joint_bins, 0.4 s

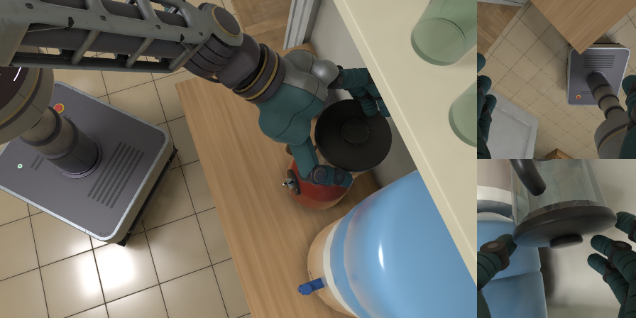R joints -14 62 12 91 53 -33 -143, 928 169 379, 75 17 -64, -7 98 17, 115, tips 0 -77 232, 37 94 234, 0 67 234, -37 66 234. L joints 14 16 -5 126 -32 35 97, 488 383 391, 0 0 -100, 0 -100 0, 202, tips 0 120 232, 37 -117 234, 0 -117 234, -37 -117 234. Torso joints 336. Camera 843 -148 1063, -13 26 -96, 90 44 0

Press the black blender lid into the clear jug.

128 128 128 128 128 128 128 209 128 116 128 128 137 129 128 146 129 128 146 128 128 128 128 128 128 128 128 255 128 128 128 128 128 128 128 128 128 128 128 128 128
